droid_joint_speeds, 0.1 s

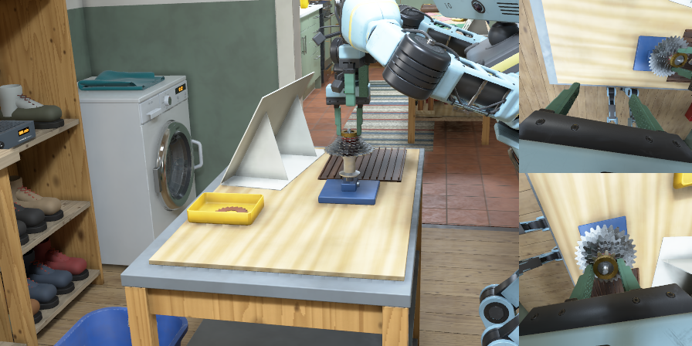R joints 142 13 -104 89 -68 82 159, 501 -15 194, -1 1 -100, 100 5 -1, 42. L joints 146 42 -85 104 116 -107 57, 450 199 329, -1 0 -100, -17 -99 0, 89. Torso joints 365. Base. Camera 250 1713 640, 27 -91 -30, -96 -26 -5

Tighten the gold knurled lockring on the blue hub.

[-0.16, 0.04, 0.22, 0.02, -0.18, 0.18, -1.86, 0.48, 0.01, 0.00, 0.01, 0.01, 0.01, 0.00, 0.01, 0.19, -0.002, 0.000, 0.000, 0.00]
